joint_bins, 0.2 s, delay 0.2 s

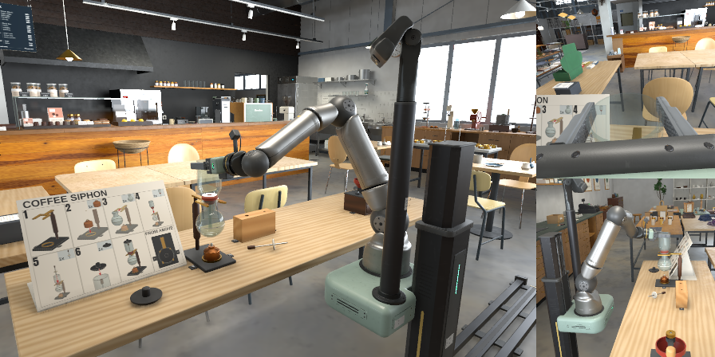R joints -5 26 72 113 -117 78 118, 452 421 335, 98 17 -12, 17 -99 0, 79. Torso joints 378. Base. Camera -537 963 525, 76 -62 -21, -63 -78 1

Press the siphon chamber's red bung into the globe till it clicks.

130 127 129 129 128 126 129 161 128 128 128 128
